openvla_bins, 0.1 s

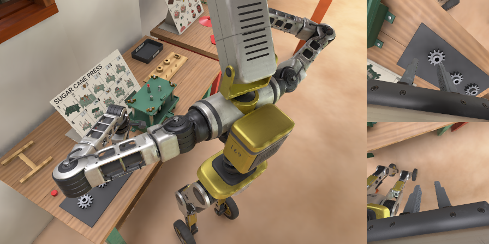R 274 -315 1108, -5 61 79, 50 -67 55, 30. L -248 98 999, -5 61 79, -9 78 -61, 42. Base. Camera 975, 5 -61 -79

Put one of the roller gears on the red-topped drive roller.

128 128 128 128 128 128 69 124 139 132 128 128 128 97 128 128 128
